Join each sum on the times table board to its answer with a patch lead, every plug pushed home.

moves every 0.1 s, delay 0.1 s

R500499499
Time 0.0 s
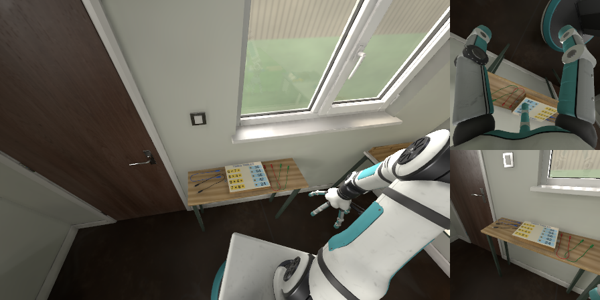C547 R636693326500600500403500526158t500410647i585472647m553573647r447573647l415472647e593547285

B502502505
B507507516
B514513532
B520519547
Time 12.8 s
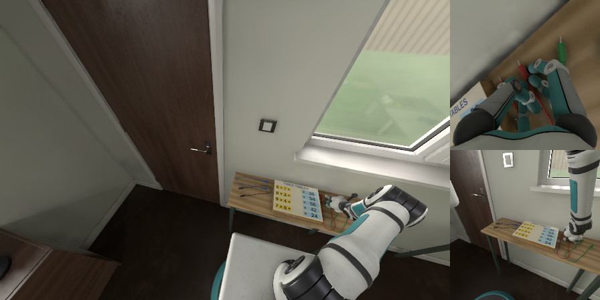C547 R686747360522577560474564428026t500528600i523492647m513511642r487511642l477492647e629610295

Rm499504503r501503503
hold
Rm499500501r501500501
Rm498501502
hold
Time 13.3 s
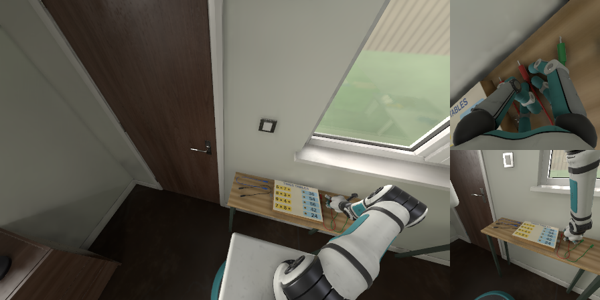C547 R686747360522577560474564428029t500528600i523492647m512516647r488516646l477492647e629610295

Rm498502502r501501501
Rm499502501r500501500
R499500500m500503500
Rm501504499
Rm503506500r500501500
R499499499m500502500r502498501
Rm493491497r506492498
hold
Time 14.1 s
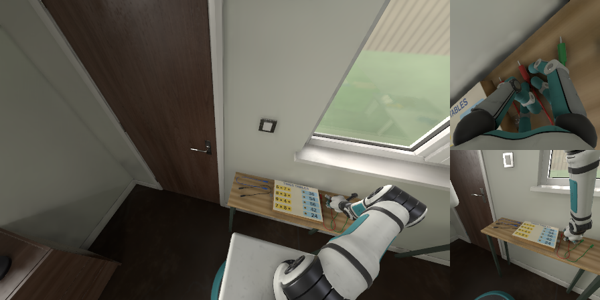C547 R686747360522577560474564428029t500528600i523492647m512516646r489515647l477492647e629610295

hold
hold
Rm497499499r503500500
hold
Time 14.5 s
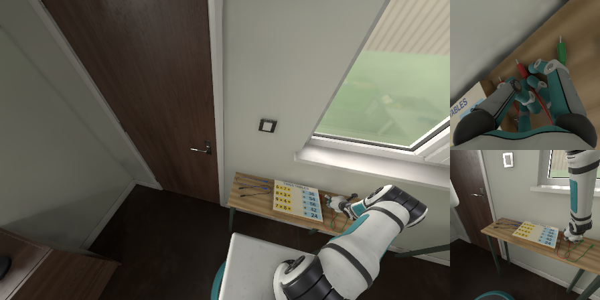C547 R686747360522577560474564428018t500528600i523492647m507509644r492508645l477492647e629610295

hold
Rr503501499
hold
hold
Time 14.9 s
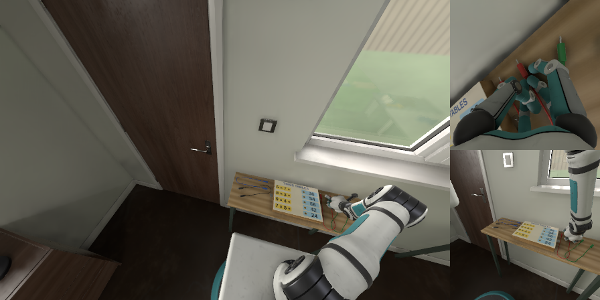C547 R686747360522577560474564428018t500528600i523492647m507509645r492509645l477492647e629610295

Rm492491494r509490493
Rr509490492
hold
Rm492498497r509498496
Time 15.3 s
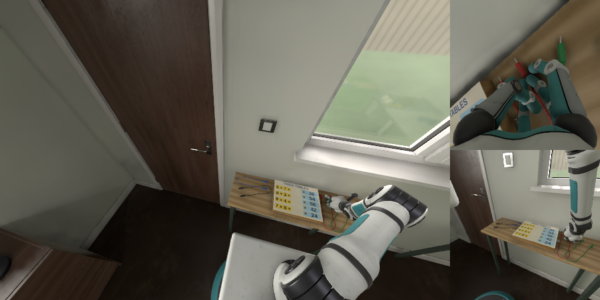C547 R686747360522577560474564428013t500528600i523492647m507503643r493503643l477492647e629610295

Rm492501497r509501497
hold
hold
hold
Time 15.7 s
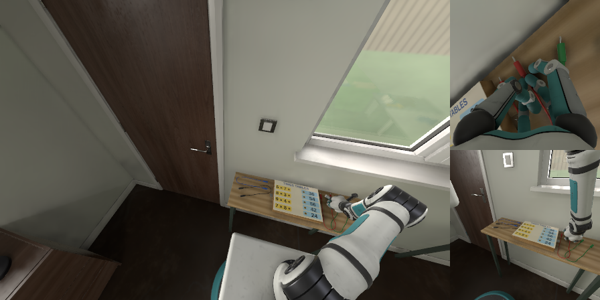C547 R686747360522577560474564428013t500528600i523492647m507504643r493504643l477492647e629610295

hold
R499496500
R499494500
R499491499
R498487499
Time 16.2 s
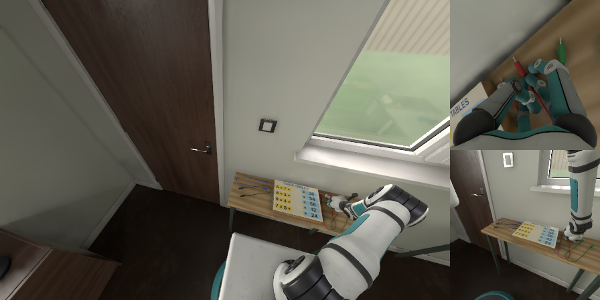C547 R686746360522577560474564428014t500528600i523492647m507504643r493504643l477492647e629609295

R495478499
R490470499500499500500
R477466498499498502500
R464465498497497503500
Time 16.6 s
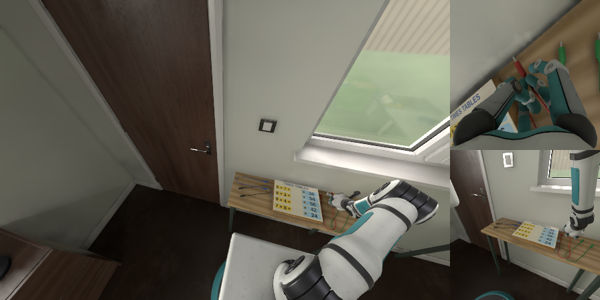C547 R683736360521577560474564428014t500528600i523492647m507504643r493504643l477492647e627596295

R457470498495495501500
R456478498492493499500
R460486498488492497500
R465489499486491494500
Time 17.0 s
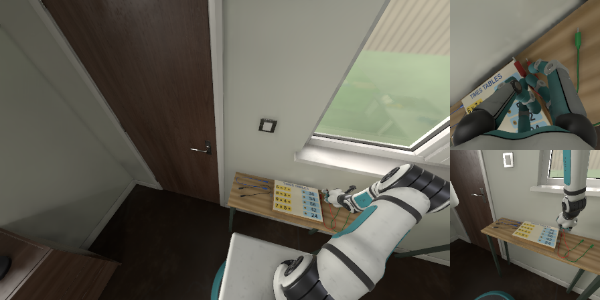C547 R666725359517582554480557420014t500528600i523492647m507504643r493504643l477492647e618581298

R469492499485491493500
R471494499484493493500
R472495499483494492500
R472495499482495492500
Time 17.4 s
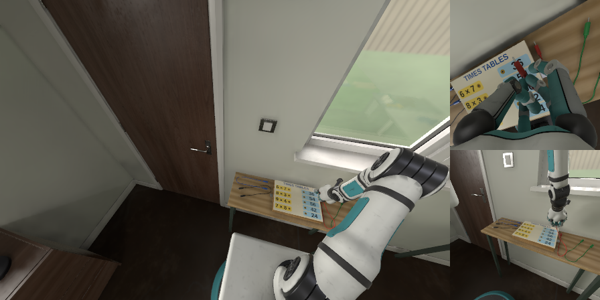C547 R654722358520591537495538408014t500528600i523492647m507504643r493504643l477492647e607573303

R473496499483495492500
R474498499484495492500
R476499499484494492500
R478499499485492492500
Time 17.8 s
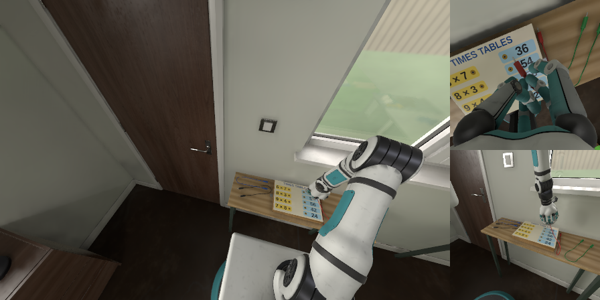C547 R643721358530594516506514401014t500528600i523492647m507504643r493504643l477492647e597571310

R479499499485491493500
R480499499485491493500
R481500499485491494500
R481500499485490495500
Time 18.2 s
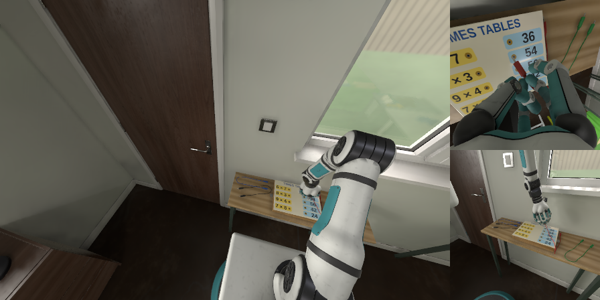C547 R635721357539592499519491402014t500528600i523492647m507504643r493504643l477492647e588573316

R481500499485491495500
R482501499484491495500
R482501499484491496500
R482502499484492496500
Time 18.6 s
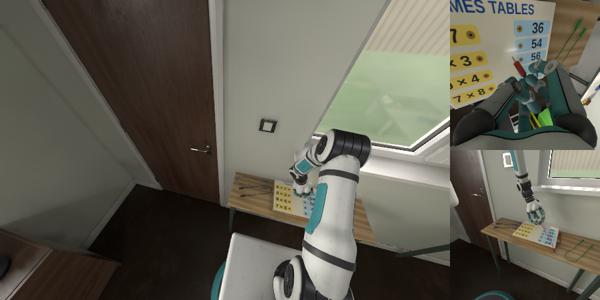C547 R627721357546587484531467411014t500528600i523492647m507504643r493504643l477492647e581577322

R483501499483493496500
R483502499483493497500
R483503499483493498500
R484504499483494498500
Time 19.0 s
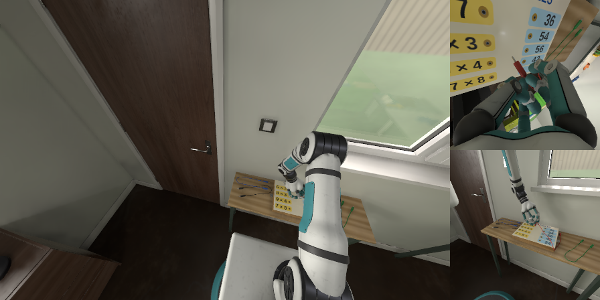C547 R619722356553579469538445426014t500528600i523492647m507504643r493504643l477492647e574584327

R484505500482495499500
R485505500482496499500
R487506499483498500500
R490507499485499501500
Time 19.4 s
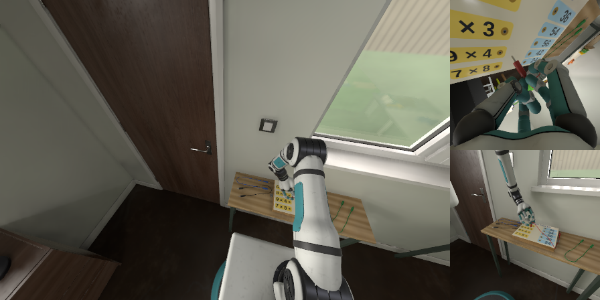C547 R613724356557567453542427446013t500528600i523492647m507504643r493504643l477492647e568596332

R494507499489500501500
R496506499494500501500
R499503499
hold
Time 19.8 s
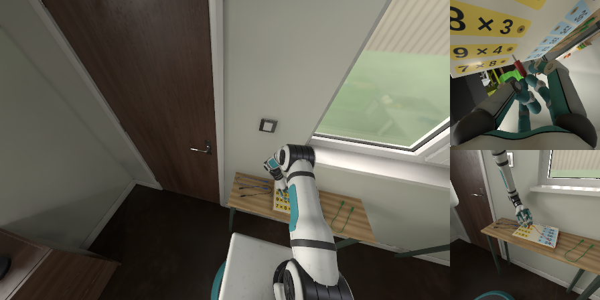C547 R610726356556561444543421457013t500528600i523492647m507504643r493504643l477492647e567603334

R501500499
hold
hold
hold
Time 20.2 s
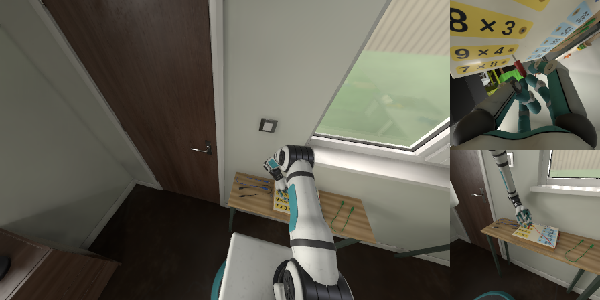C547 R610727356556561444543421457013t500528600i523492647m507504643r493504643l477492647e567604334

hold
hold
R502499498
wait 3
R501496498501497499500
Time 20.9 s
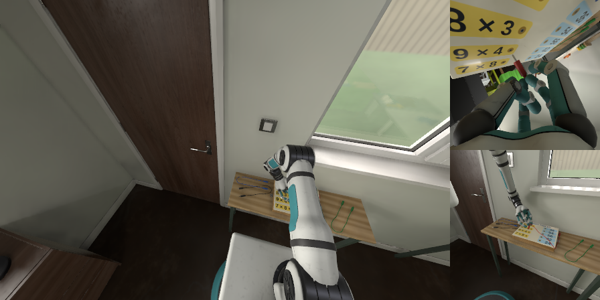C547 R610727356556561444543421457013t500528600i523492647m507504643r493504643l477492647e567603334

R502493497503494500500
R502492496507490501500
R502494495510487502500
R502495495511487504500
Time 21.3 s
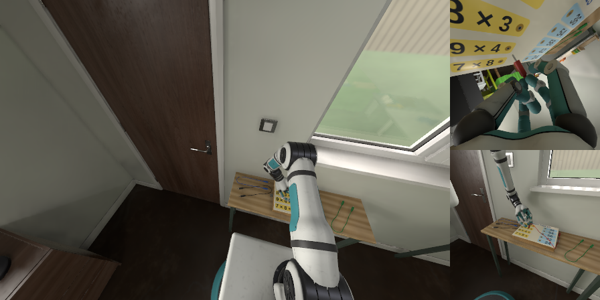C547 R611725355562565455549424457013t500528600i523492647m507504643r493504643l477492647e566594332

R502496496512488506500
R503497496512489508500
R503498495512490510500
R503498495513492512500
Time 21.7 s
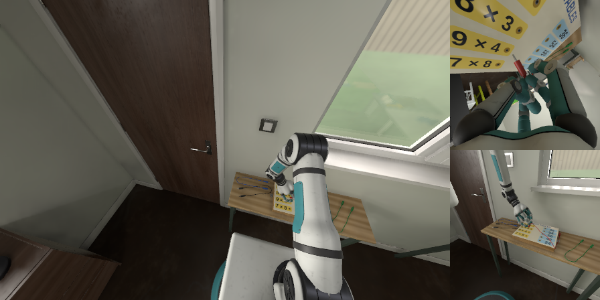C547 R612724354561577479563437454013t500528600i523492647m507504643r493504643l477492647e568581327

R503498495513494513500
R503498495512496513500
R503499496511497514500
R503500496511499515500
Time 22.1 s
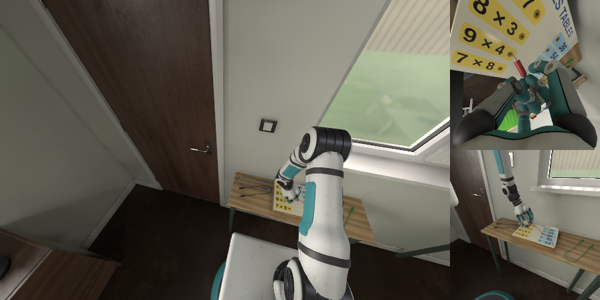C547 R612724354546589498577459450013t500528600i523492647m507504643r493504643l477492647e576571320

R504500495511500516500
R504500496510502516500
R503500496509504516500
R503501496509505516500
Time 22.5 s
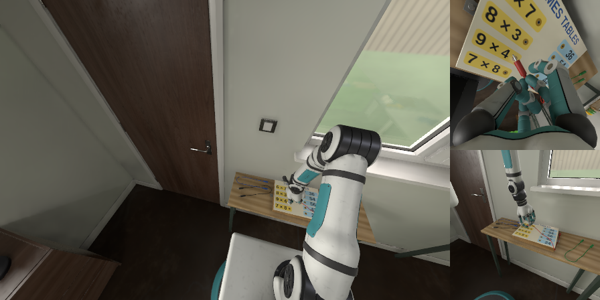C547 R613724353525596512582486445013t500528600i523492647m507504643r493504643l477492647e585567314

R503501496509505516500
R503502497509505515500
R503502496509505515500
R503503496509505516500
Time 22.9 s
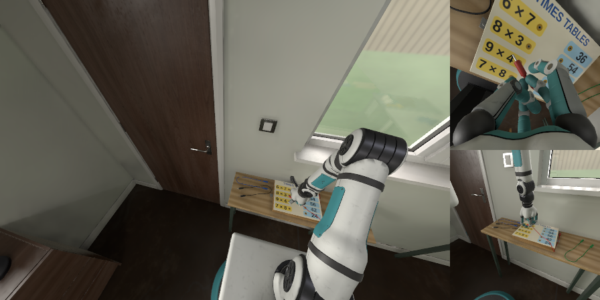C547 R613725352504597524578512439013t500528600i523492647m507504643r493504643l477492647e595568309

R503503496509504516500
R503504496509502517500
R503505497509501517500
R503507497508500517500
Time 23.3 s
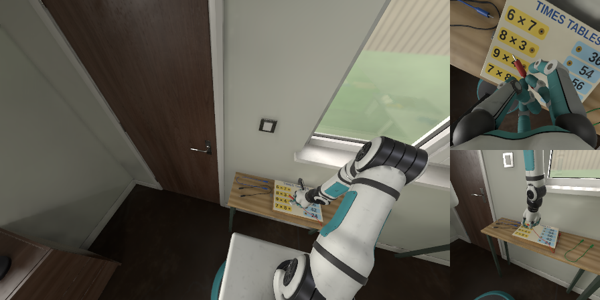C547 R614727352482591537569538438013t500528600i523492647m507504643r493504643l477492647e606573305

R503508496507498517500
R503509496506497517500
R503511497505497515500
R502514497503498510500
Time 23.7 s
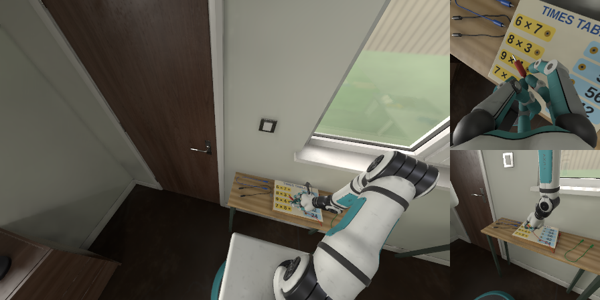C547 R614731351460580544558560445013t500528600i523492647m507504643r493504643l477492647e617585302

R500515498
R499513499500500501500
R499509499
R500505499
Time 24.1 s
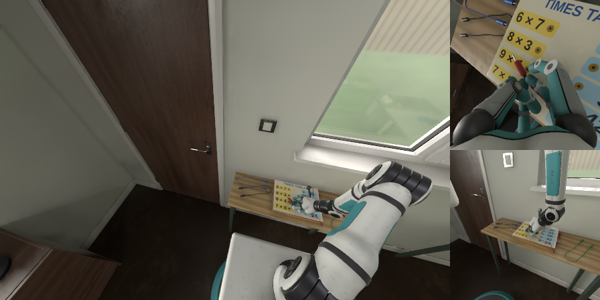C547 R614737350454577545555564446013t500528600i523492647m507504643r493504643l477492647e620592302

hold
hold
hold
hold
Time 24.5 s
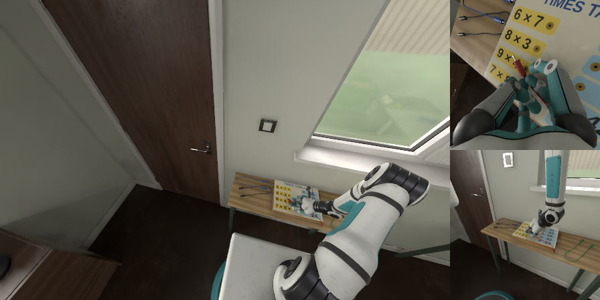C547 R614738350454577545555564446013t500528600i523492647m507504643r493504643l477492647e620592302

hold
R498499500
hold
hold
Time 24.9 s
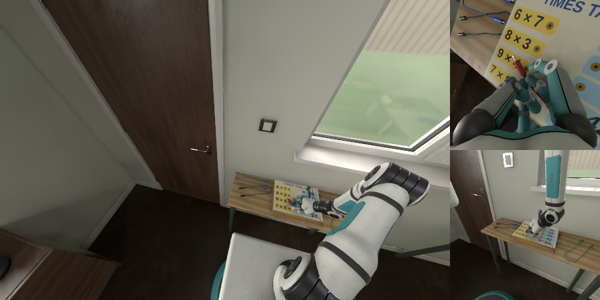C547 R614738351454577545555564446013t500528600i523492647m507504643r493504643l477492647e620592303

hold
Rm504506501r496506501
hold
Rm505506500r495506500
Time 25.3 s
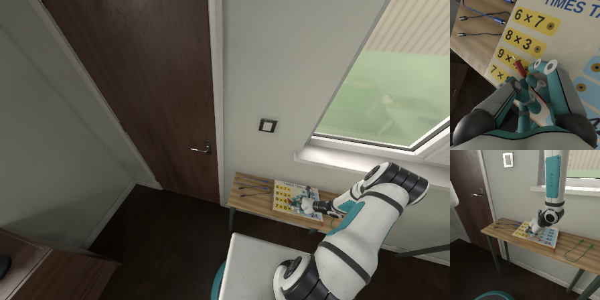C547 R614738351454577545555564446018t500528600i523492647m509508643r492508643l477492647e620592303

Rm504506500r496506500
Rm503506502r497506502
Rm501504503r499504503
Rm499502503r501502503
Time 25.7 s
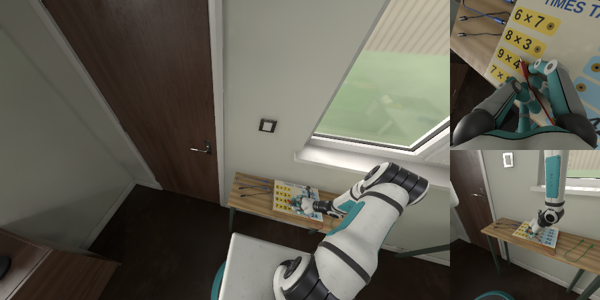C547 R614738351454577545555564446028t500528600i523492647m513514645r488514645l477492647e620592303

hold
hold
R499493499
R501487499
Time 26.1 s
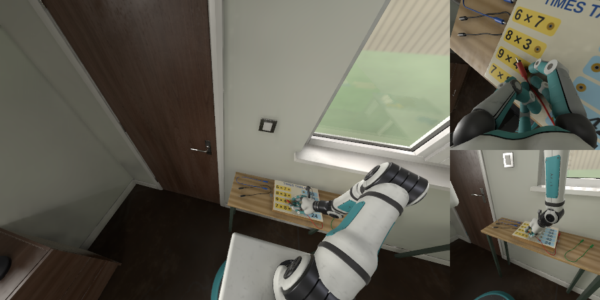C547 R614737350454577545555564446027t500528600i523492647m511515646r489515646l477492647e619591302

R511484499
R520485498
R516488498
R506494499
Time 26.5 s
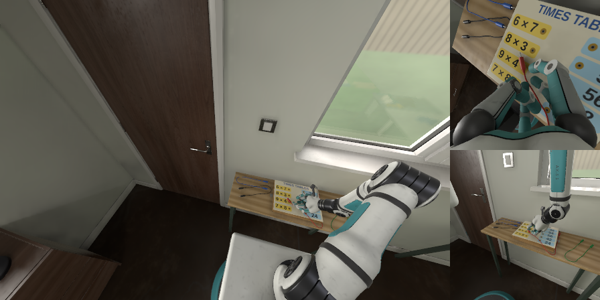C547 R620731350454577545555564446027t500528600i523492647m511515646r489515646l477492647e620587299

hold
hold
hold
hold
R492501502501506501500
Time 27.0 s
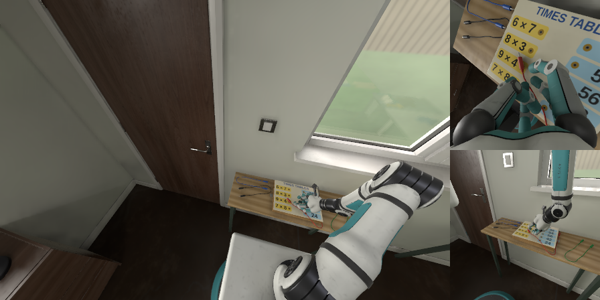C547 R620731350454577545555564446027t500528600i523492647m511515646r489515646l477492647e620587299

R486502506501512501500
R484503507501516500500
R486502506501518500500
R489503503500517500500
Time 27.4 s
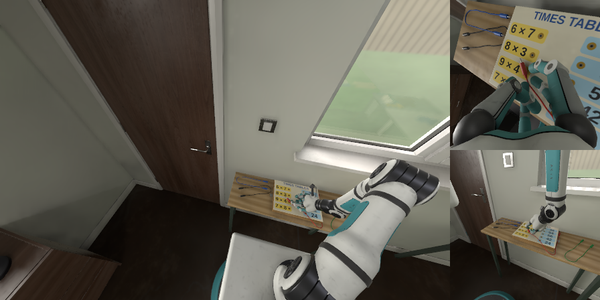C547 R615732353464576555541565436027t500528600i523492647m511515646r489515646l477492647e617586302

R492504502499513499500
R495507501499507499500
R496509501
R498509500
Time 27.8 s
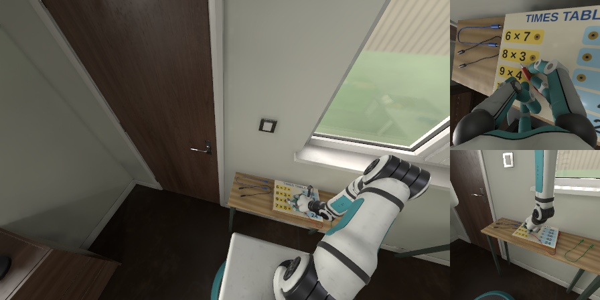C547 R613735354472577558534564431027t500528600i523492647m511515646r489515646l477492647e616587305

R500508500
R500506499
R500504499
hold
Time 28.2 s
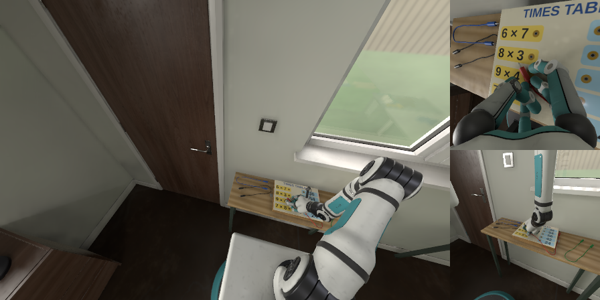C547 R612738355472577558534564431027t500528600i523492647m511515646r489514646l477492647e616590305

hold
R499500499m499501501r500502501
Rm499502502
Rm495495500r505495500
Rm493492496r507492496
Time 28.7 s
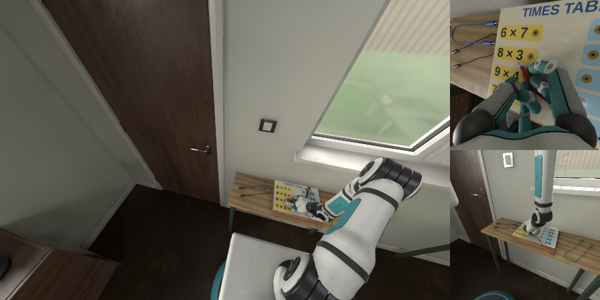C547 R612738355472577558534564431025t500528600i523492647m510513647r490513647l477492647e616590305

Rr507493496
Rm494496497r505497497
Rm495500499r504501499
Rm495501500r504502500
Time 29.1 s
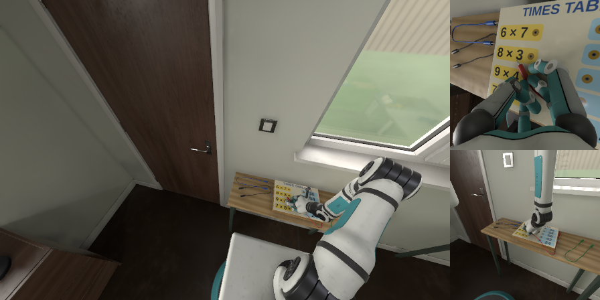C547 R612739355472577558534564431019t500528600i523492647m509508646r491508645l477492647e616590305

Rm495501499
hold
hold
hold
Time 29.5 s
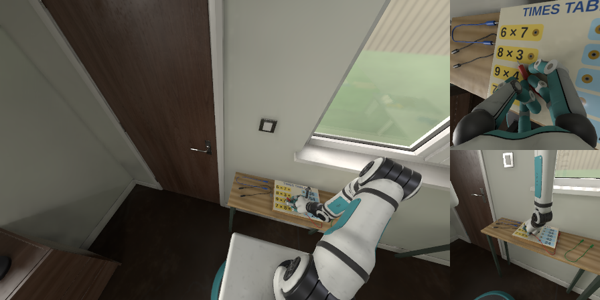C547 R612739355472577558534564431021t500528600i523492647m508510646r491510646l477492647e616590305

Rm490489492r510490492
hold
hold
Rm492498497r508499497
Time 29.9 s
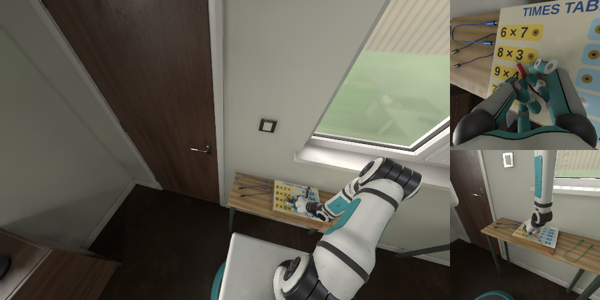C547 R612739355472577558534564431014t500528600i523492647m508502643r492503643l477492647e616590305

Rm493501498
hold
hold
hold
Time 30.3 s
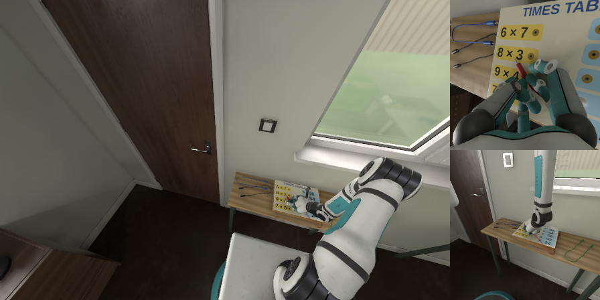C547 R612739355472577558534564431015t500528600i523492647m508504644r492504643l477492647e616590305

hold
R500497499
R500494499
R500491499
R499487499
